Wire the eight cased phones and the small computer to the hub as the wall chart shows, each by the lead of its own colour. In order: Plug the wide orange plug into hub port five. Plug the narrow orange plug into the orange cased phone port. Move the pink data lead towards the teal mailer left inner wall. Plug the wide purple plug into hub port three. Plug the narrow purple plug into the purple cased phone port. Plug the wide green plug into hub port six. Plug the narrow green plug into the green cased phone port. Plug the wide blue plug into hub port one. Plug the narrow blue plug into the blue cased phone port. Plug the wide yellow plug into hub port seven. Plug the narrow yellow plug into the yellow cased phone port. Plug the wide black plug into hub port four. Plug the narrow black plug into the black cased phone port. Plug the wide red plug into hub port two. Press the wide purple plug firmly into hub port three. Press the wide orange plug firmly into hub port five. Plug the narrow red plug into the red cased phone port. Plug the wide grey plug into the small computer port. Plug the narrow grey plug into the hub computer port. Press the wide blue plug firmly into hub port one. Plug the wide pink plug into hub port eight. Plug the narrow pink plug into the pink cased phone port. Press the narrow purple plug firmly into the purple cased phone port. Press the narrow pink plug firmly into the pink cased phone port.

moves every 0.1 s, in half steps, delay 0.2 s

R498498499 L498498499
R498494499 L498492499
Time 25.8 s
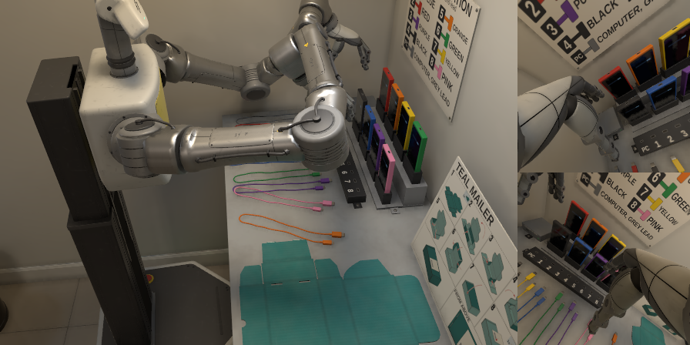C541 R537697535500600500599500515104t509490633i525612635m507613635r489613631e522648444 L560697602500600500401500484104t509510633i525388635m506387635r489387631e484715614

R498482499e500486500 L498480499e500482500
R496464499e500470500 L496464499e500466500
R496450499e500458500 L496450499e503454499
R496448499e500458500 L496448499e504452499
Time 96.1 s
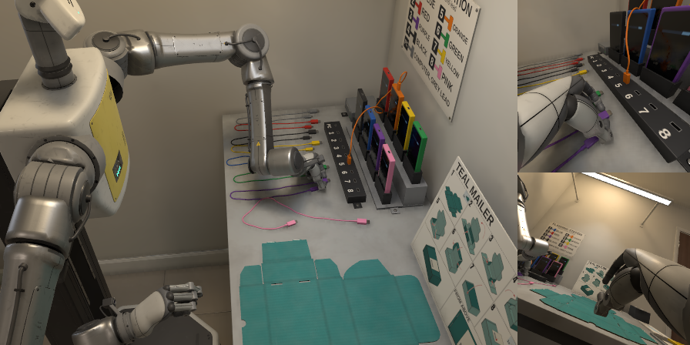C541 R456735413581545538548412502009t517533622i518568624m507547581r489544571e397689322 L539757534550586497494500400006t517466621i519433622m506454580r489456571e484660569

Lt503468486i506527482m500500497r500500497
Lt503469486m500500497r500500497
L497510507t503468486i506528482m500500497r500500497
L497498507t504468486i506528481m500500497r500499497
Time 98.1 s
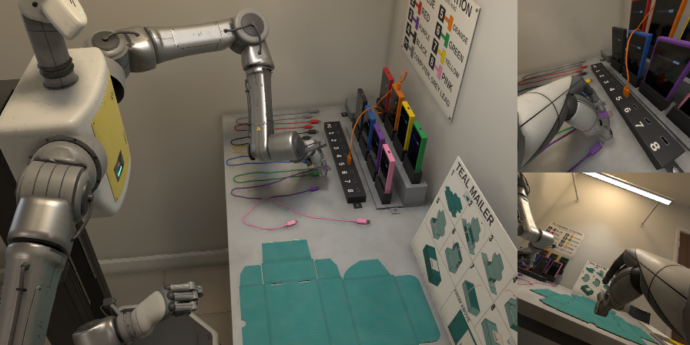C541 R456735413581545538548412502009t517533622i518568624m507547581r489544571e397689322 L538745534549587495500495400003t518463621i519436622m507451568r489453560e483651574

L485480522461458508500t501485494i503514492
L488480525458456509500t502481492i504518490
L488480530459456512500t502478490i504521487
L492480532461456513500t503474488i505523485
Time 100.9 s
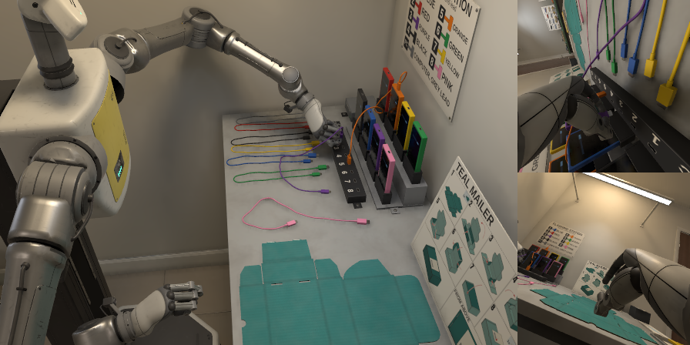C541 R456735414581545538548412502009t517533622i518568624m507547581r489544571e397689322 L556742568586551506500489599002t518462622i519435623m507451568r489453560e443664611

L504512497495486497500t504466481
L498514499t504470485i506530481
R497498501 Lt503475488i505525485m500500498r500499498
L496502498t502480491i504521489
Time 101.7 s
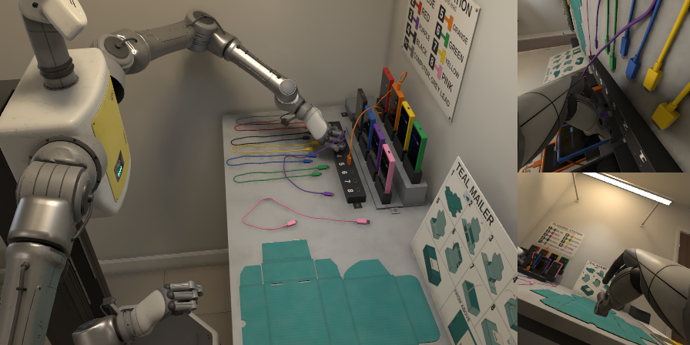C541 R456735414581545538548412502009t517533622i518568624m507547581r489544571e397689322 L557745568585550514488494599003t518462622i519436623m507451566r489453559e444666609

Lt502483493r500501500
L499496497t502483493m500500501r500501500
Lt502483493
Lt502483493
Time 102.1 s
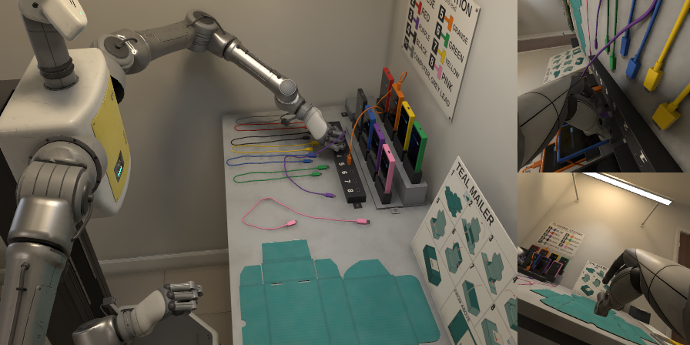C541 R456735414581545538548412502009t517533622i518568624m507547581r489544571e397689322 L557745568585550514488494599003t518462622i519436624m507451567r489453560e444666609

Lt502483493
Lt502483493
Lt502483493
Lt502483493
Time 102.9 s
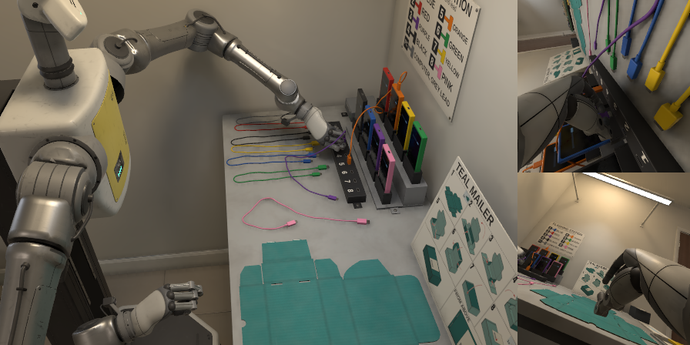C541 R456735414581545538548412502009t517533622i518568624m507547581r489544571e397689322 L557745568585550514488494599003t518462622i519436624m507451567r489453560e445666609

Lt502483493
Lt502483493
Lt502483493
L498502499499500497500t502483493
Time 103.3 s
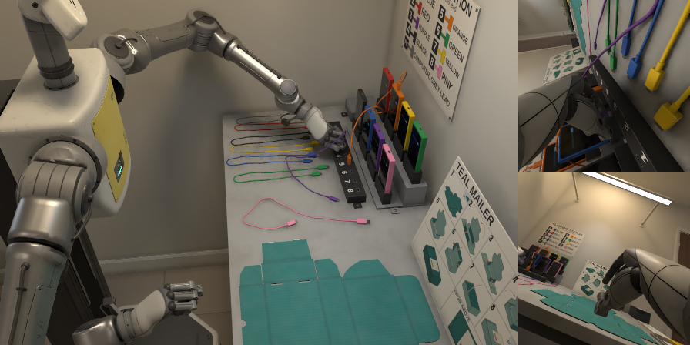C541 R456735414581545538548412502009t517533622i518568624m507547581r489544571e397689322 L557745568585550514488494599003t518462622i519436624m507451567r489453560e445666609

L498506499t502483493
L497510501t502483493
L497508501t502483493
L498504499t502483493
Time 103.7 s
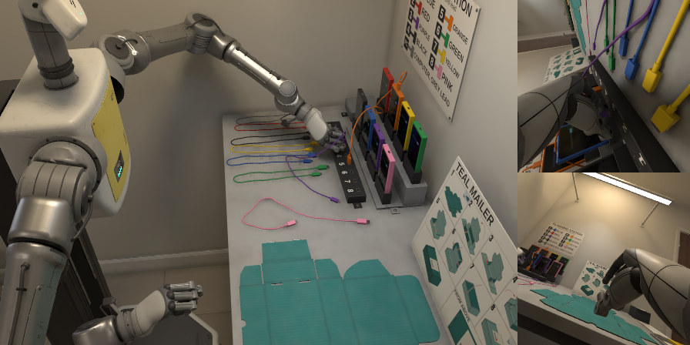C541 R456735414581545538548412502009t517533622i518568624m507547581r489544571e397689322 L557747568586549513488495599003t518462622i519436624m507451567r489453560e443668609

Lt502482493i504518491
Lt502478491i504521488
Lt503475489i503525485
Lt503472486i499528481
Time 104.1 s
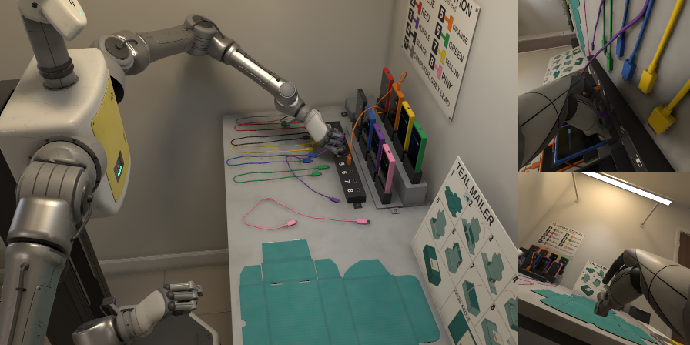C541 R456735413581545538548412502009t517533622i518568624m507547581r489544571e397689322 L557747567586549513488495599001t518461622i525436624m507451567r489453560e444669609

Lt504469483i504531478
Lt504467482i506532477
Lt505465480i507533475
Lt504467482i507531477
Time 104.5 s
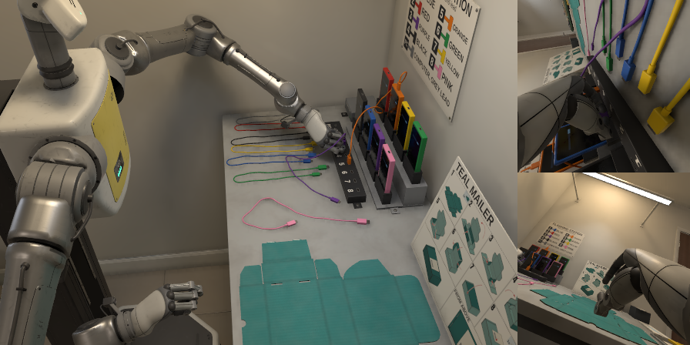C541 R456735414581545538548412502009t517533622i518568624m507547581r489544571e397689322 L557747568586549513488495599002t518462622i519436624m507451567r489453560e443669609

Lt503472486i505527482m500500499r500499499
Lt502477490i504523487m500500498r500499498
Lt502483493i503518491r500499499
Lt502483493m501500500
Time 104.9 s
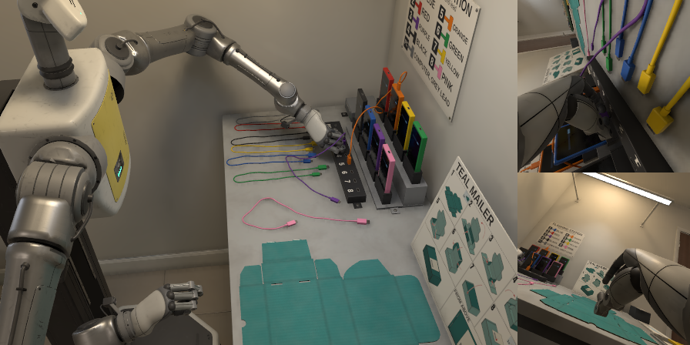C541 R456735414581545538548412502009t517533622i518568624m507547581r489544571e397689322 L557747568586549513488495599002t518462622i519436624m507451567r489453559e443669609

L500504500t502483493m500500501r500500501
L500508500t502483493
L498514499t502480491i504520489m500500501
L498518499t503476489i505523486
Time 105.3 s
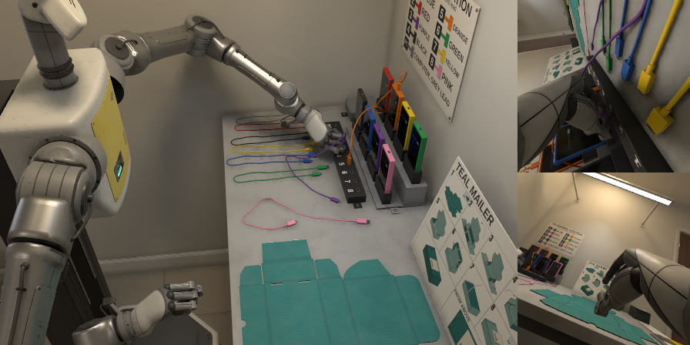C541 R456735414581545538548412502009t517533622i518568624m507547581r489544571e397689322 L557748568586549513488495599003t518462622i519436624m507451567r489453559e443670609

L500520500t503473487i505526484r500501501
L500518500t504470485i507529481
Lt504466482i507531478
Lt505465480i508533475
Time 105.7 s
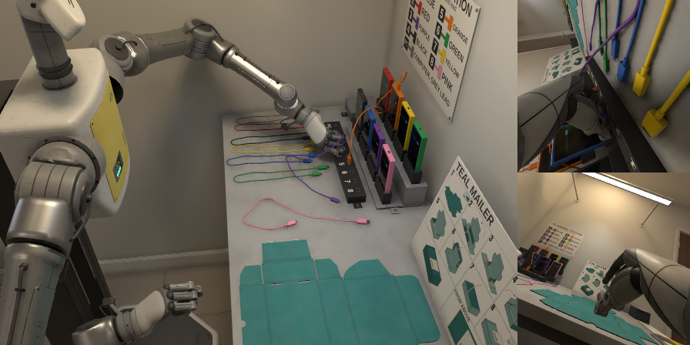C541 R456735413581545538548412502009t517533622i518568624m507547581r489544571e397689322 L557749568586549514487495599003t518462622i519436624m507451567r489453560e443672608

Lt505465480
Lt505465481i508533476
R499494502501500498500 L498514499t503476489i505524486
R499478502502500496500 L497506501t500494498i501506498
R497474501502500496500 L497500501t500501500i500499500
R496498500500500500500 L497498501
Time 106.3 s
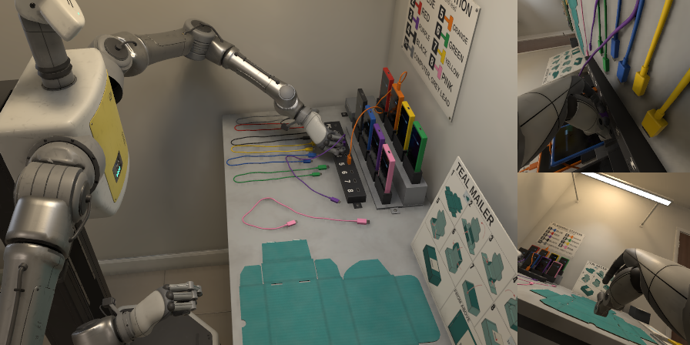C541 R456734413581544538547412502009t517533622i518568624m507547581r489544571e397689322 L557749568586549514487495599003t518462622i519436623m507451567r489454560e443673608

R496520500499500502500 Lt500501500i500499500
R496518500499500502500 Lt500501500i500499500
Lt500501500i500499500
Lt500501500
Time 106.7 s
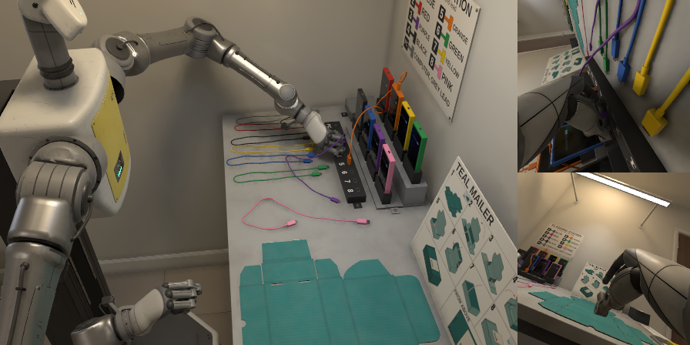C541 R456734414581544538547412502009t517533622i518568624m507547581r489544571e397689322 L557749568586549513488495599005t517464622i518434624m507451567r489454560e443671609

L495498497i500499500
L486492496
L476484495499502502500
L468478494501510507500m500501504r500501503
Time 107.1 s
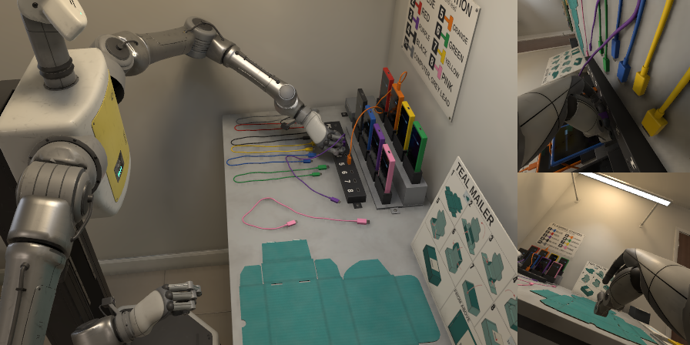C541 R456735414581544538547412502009t517533622i518568624m507547581r489544571e397689322 L557749568586549513488495599007t517465622i518433624m507451567r489454560e443671609

L466476488504520515500m500501506r500501506
L470476488508534526500m500500507r500501506e517448501
L474476485514542535500m500500507r500501506e533448491
L475474482520544538500t500501500m500501506r500501505e549440481
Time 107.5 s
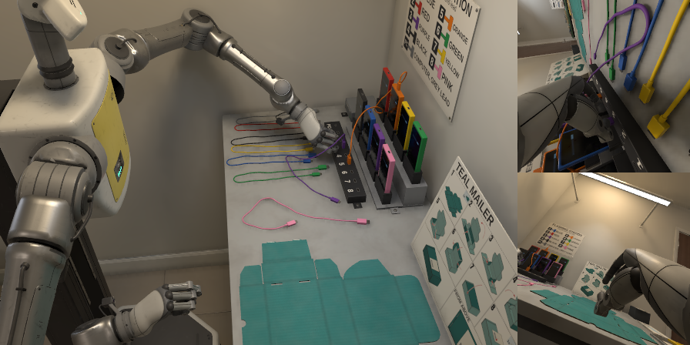C541 R455735414581544538547412502009t517533622i518568624m507547581r489544571e397689322 L550745566583555506498492600007t517465622i518433624m507452572r489455564e442661611

L474478479528538540500m499500502r500501504e557432473
L480480473537526539500m499500502
L486482469542514537500m500500502
L494486466539500529500m500500502
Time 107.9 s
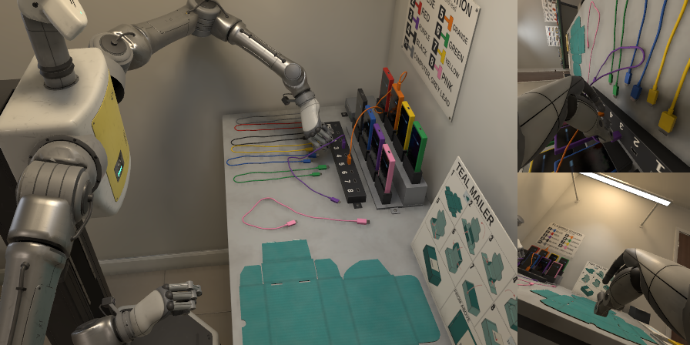C541 R456735414581544538547412502009t517533622i518568624m507547581r489544571e397689322 L544742562565575495530480593007t517466622i518433624m507452577r489456570e453648607

L497494463535486521500m500500502
L501498461527478513500
L503498461521472507500e554454441
L500498462514468504500
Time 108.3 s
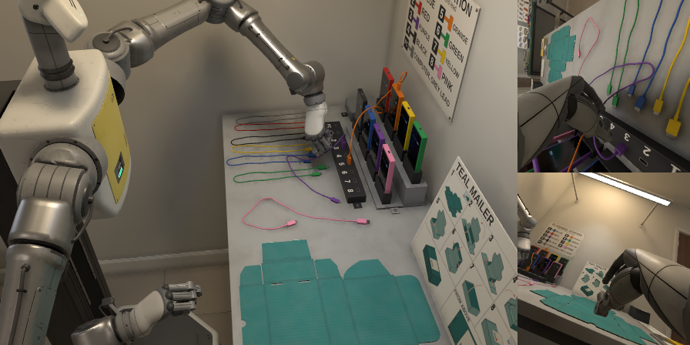C541 R456735414581544538547412502009t517533622i518568624m507547581r489544571e397689322 L542741555550585518532463587008t517466622i518432624m507452580r489456571e466635596

L501498461508464502500
L498502462505460503500
L497502463503458499500
L496504467501454498500
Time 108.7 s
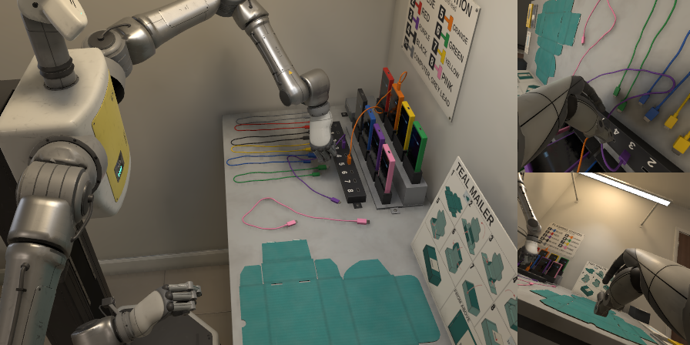C541 R456735413581544538547412502009t517533622i518568624m507547581r489544571e397689322 L543741548540584537513455588008t517466622i518432624m507453580r489456571e473629586

L497504470497450496500
L496504471496448494500
L496504471497446492500
L496504471495444491500
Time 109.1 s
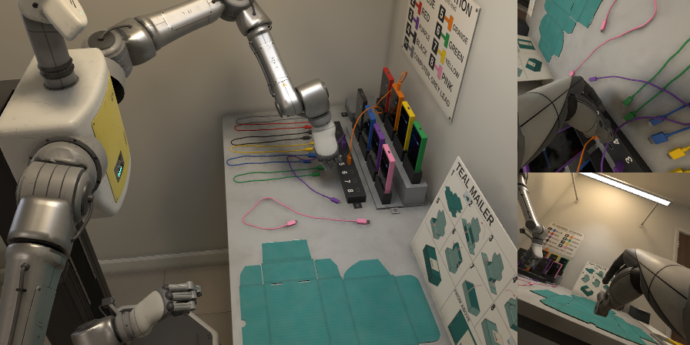C541 R456735413581544538547412502009t517533622i518568624m507547581r489544571e397689322 L542742541526583549482455587008t517466622i518432624m507453580r489456571e475635585

L496504471492442489500
L496504476490440489500
L498502477489440486500e505538494
L496502476487442485500
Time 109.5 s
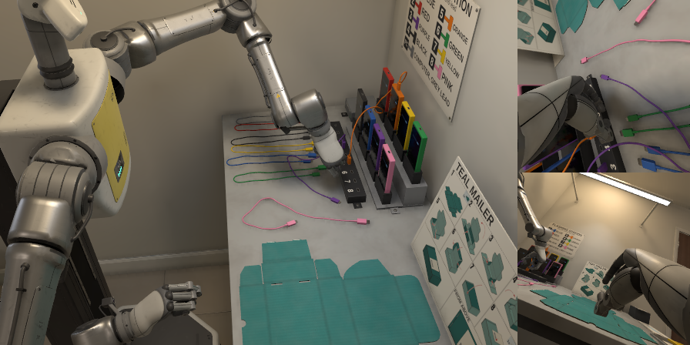C541 R456735413581544538547412502009t517533622i518568624m507547581r489544571e397689322 L541743536512584553450459576008t517466622i518432624m507453580r489456571e475641585

L495500478487442485500
L496502480487442485500
L496502480485442484500
L496502480485444484500
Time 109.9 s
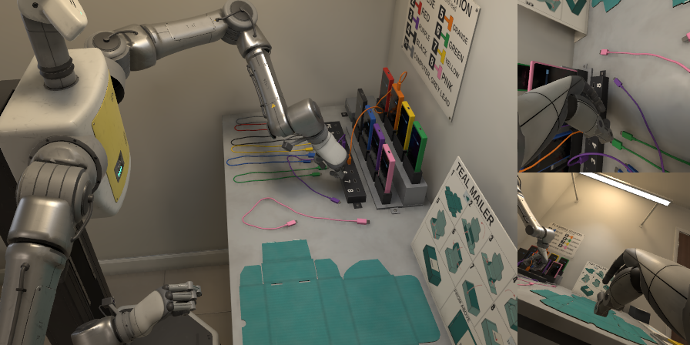C541 R456735413581544538547412502009t517533622i518568624m507547581r489544571e397689322 L540743530497589546415473546008t517466622i518432624m507453580r489456571e476652584

L497502483485444484500e503534488
L497504483483444483500e505534485
L495504482483442483500e502538486
L495506482483442483500e504540482
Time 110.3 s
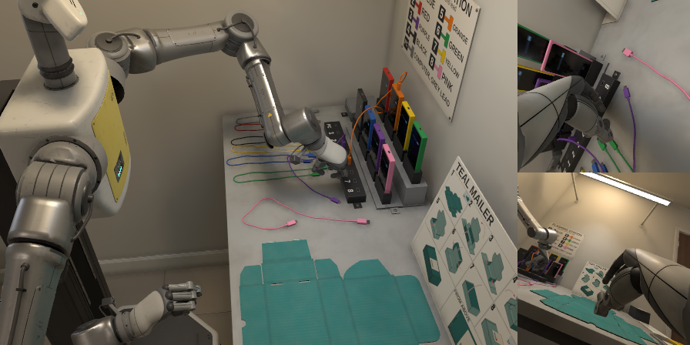C541 R456735413581544538547412502009t517533622i518568624m507547581r489544571e397689322 L540744526491593535402485514008t517466622i518432624m507453580r489456571e476658583

L497508483483444483500
L496508485483444483500
L495508487483444485500
L495510487483444485500e503540475
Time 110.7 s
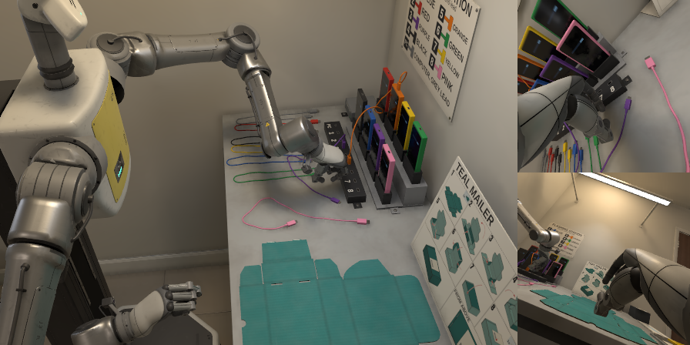C541 R456735413581544538547412502009t517533622i518568624m507547581r489544571e397689322 L539746522491598519404496473008t517466622i518432624m507453580r489456571e477666579

L494512489485444484500e501540474
L493514490489448486500e499542473
L494512495490456489500e499534478
L496510498491466491500
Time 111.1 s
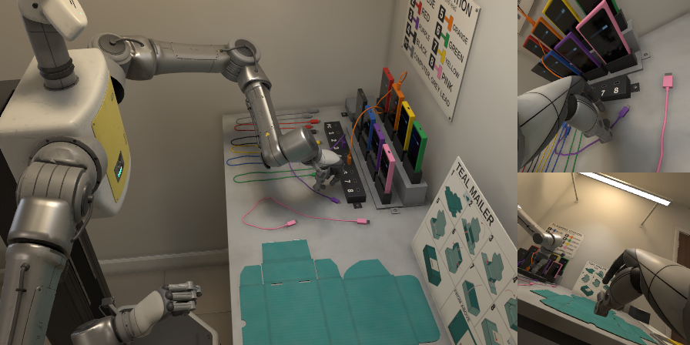C541 R456735413581544538547412502009t517533622i518568624m507547581r489544571e397689322 L539749518498600502426500433008t517466622i518432624m507453580r489456571e476677574

L496506500494476493500
hold
L497500501500496500500
hold
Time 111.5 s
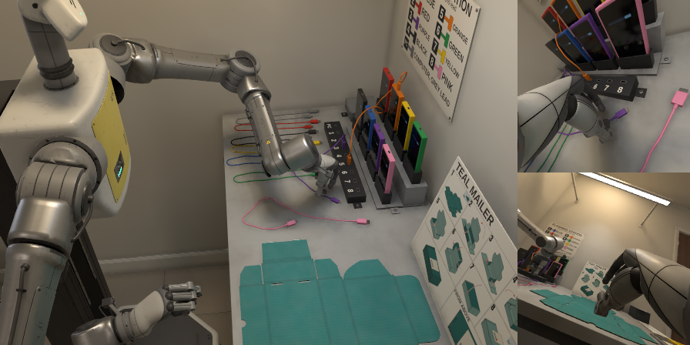C541 R456735413581544538547412502009t517533622i518568624m507547581r489544571e397689322 L538751517504600497442500419008t517466622i518432624m507453580r489456571e476681572

hold
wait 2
L498498504
hold
L498498504
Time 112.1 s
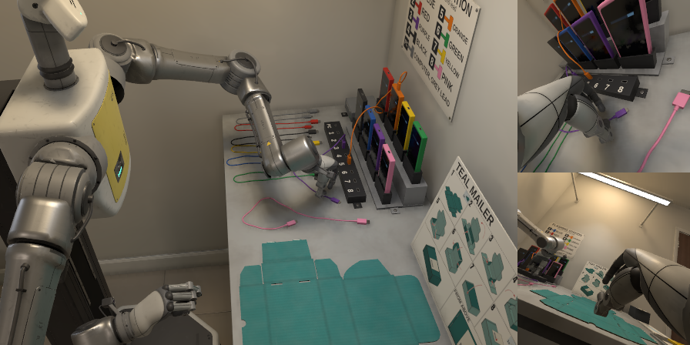C541 R456735413581544538547412502009t517533622i518568624m507547581r489544571e397689322 L538751517504600497443500418008t517466622i518432624m507453580r489456571e476681571

hold
hold
L509512495500502500500
L518524489501506498500
L514528489
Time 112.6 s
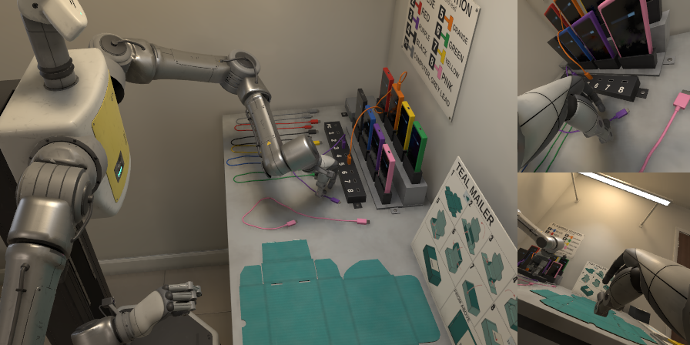C541 R456735413581544538547412502009t517533622i518568624m507547581r489544571e397689322 L539751517504600497443500418008t517466622i518432624m507453580r489456571e476682571

L506526496
L500526500
L497524501
L496518500
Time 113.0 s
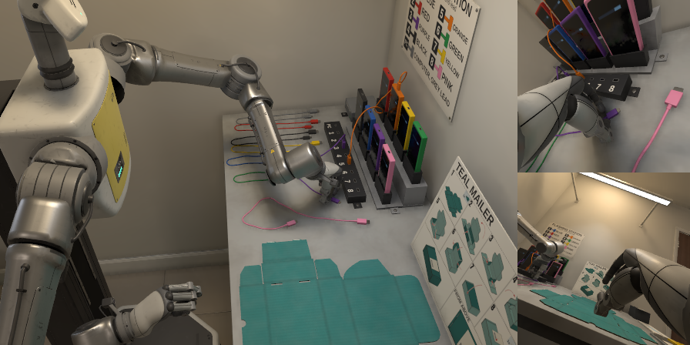C541 R456735413581544538547412502009t517533622i518568624m507547581r489544571e397689322 L542757515504600498441500419008t517466622i518432624m507453580r489456571e477685567

L496518500499500502500t500496500i500503500m500500499
Lt501489498i502510497m500500497r500500498
Lt502481494i503518492r500500497
Lt502477491i504521489m500500497
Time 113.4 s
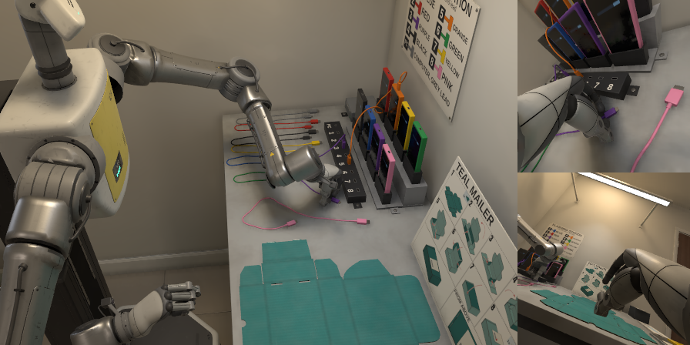C541 R455735413581544538547412502009t517533622i518568624m507547581r489544571e397689322 L542758515505600497441501419005t517465621i519434622m507453580r489456571e476685567

Lt503471486i505525483m500500497r500500497
Lt503471487m500500497r500500497
Lt503470486i506526483m500500497
Lt503470486m500500497r500499497
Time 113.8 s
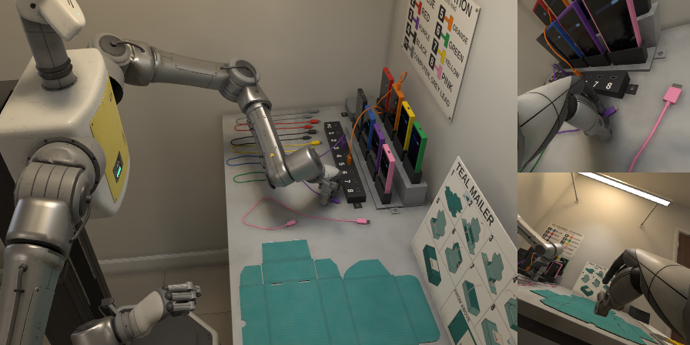C541 R455735413581544538547412502009t517533622i518568624m507547581r489544571e397689322 L542758514505600497441500419000t518461619i520438620m507452575r489456567e476686567

Lt503470486m500500497r500499497
L498508504t503472487i505523485m500500497
L498496504t502475490i504521488m500500497r500499497e504492500
L498478504t502478491i504518489m500499497e506482505
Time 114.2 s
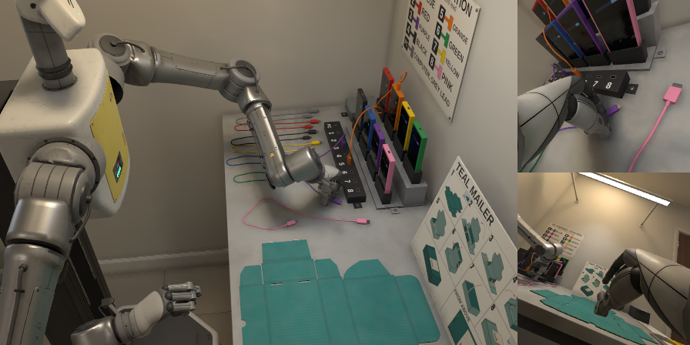C541 R455735413581544538547412502009t517533622i518568624m507547581r489544571e397689322 L542758514505600497441500419000t519457618i520443619m507452572r489455563e476686567

L498446504t502477489i504520487m500499499r500499499e507470512
L496422503t503475487i505523485e508462515
L496440503t503474486
L497476501t503473486i505524484
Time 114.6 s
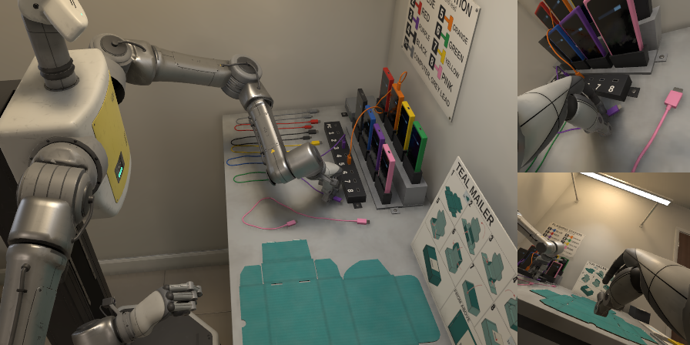C541 R456735413581545538547412502009t517533622i518568624m507547581r489544571e397689322 L542754515504600497441500419000t519456621i520442621m507452569r489454561e477682569

Lt504472484i506525482
Lt504471483i506526481
Lt504470482i506527480
Lt504469482i506527479
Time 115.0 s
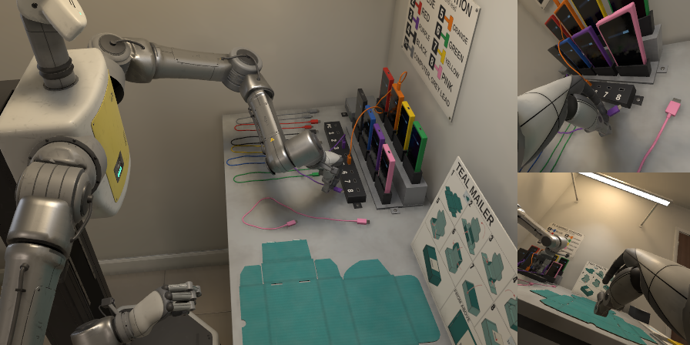C541 R456735413581544538547412502009t517533622i518568624m507547581r489544571e397689322 L542746515504600497441500419000t519456622i520443622m507452569r489454561e478679570

L495492502499506497500t504468481i506528478m500500499
L495484502497514492500t505468480i507529477r500500499
L496472505498526486500t505467479
L492460507499538479500t505467479i507530476
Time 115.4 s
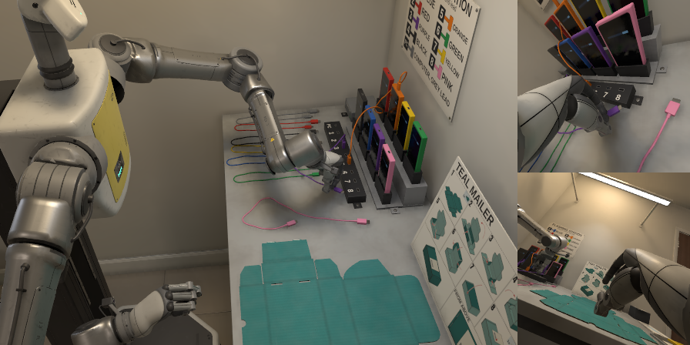C541 R456735413581544538547412502009t517533622i518568624m507547581r489544571e397689322 L541745515506600497439501421000t519456622i520442623m507452569r489454561e477678572

L487450509500546476500t504467479r500499500e469464567
L485444513502550472500t504467479e462460573
L486438516505550469500t504467479e455464572
L486438520508548468500t504467479e453464568
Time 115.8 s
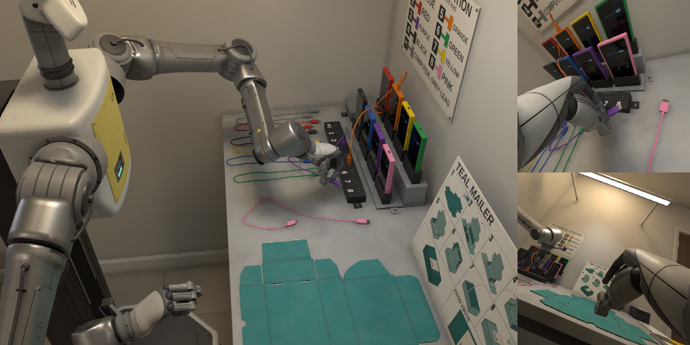C541 R456735413581544538547412502009t517533622i518568624m507547581r489544571e397689322 L541738516517598494422510438000t519456622i520442623m507452568r489454560e473674581

L488438521513546467500t504467479e453462562
L491440524517544464500t504467479
L497440525521542464500t504467479
L500442529526538464500t504467479
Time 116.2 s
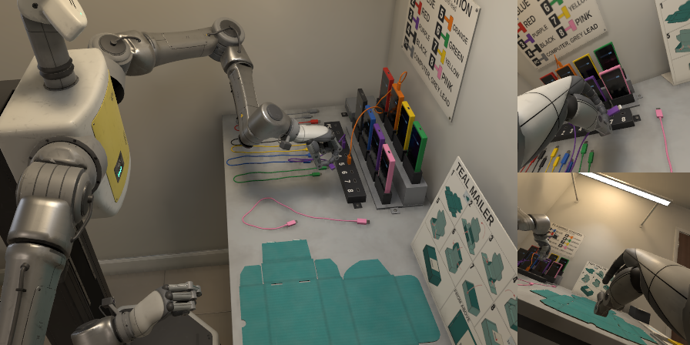C541 R456735413581544538547412502009t517533622i518568624m507547581r489544571e397689322 L539723519539592492410536474000t519456622i520442623m507452568r489453561e461664598

L504446529530534463500t504467479
L508452530532532464500t504467479e467472529
L512454530535530463500t504467479e475470521
L518458528537526462500t504467479
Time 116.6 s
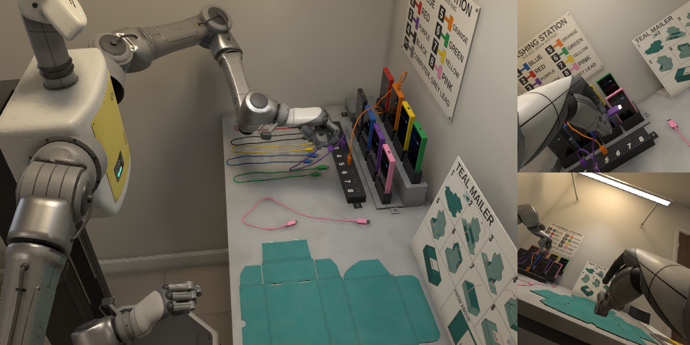C541 R455735414581544538547412502009t517533622i518568624m507547581r489544571e397689322 L540711525560580496420560507000t519456622i520442623m507452568r489453561e453658605

L524462529541524464500t504467479
L529466529542522467500t504467479
L534472527544520468500t504467479
L538478527547516467500t504467479e509486495
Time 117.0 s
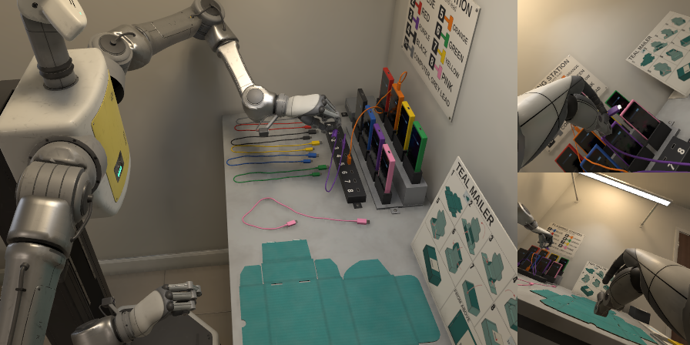C541 R456735414581544538547412502009t517533622i518568624m507547581r489544571e397689322 L546702531579562504442571540000t519456622i520442623m507452568r489453561e449653609

L542484524547514469500t504467479e515486492
L547490522547514469500t504468480i507529477m500500499r500500499e522490486
L551496519548512472500t503473484i505525482m500499498e525494483
L551502517550512473500t502478489i504521487r500499498e533494478
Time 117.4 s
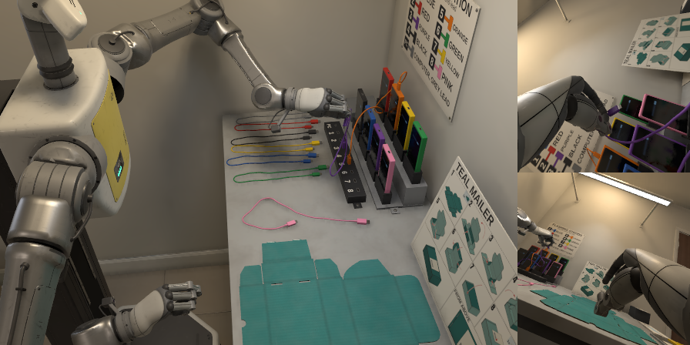C541 R456735414581544538547412502009t517533622i518568624m507547581r489544571e397689322 L555697537591539511465563569000t519456622i520442623m507452568r489453561e452651607

L553510514552510474500t502483492i503516491e537498473
L554514512552510474500t502480490i503518489e541500468
L549522509548508478500t503476487i505522485m500500501r500501501e539502468
L541524506543508483500t503473484i505525482e540502466
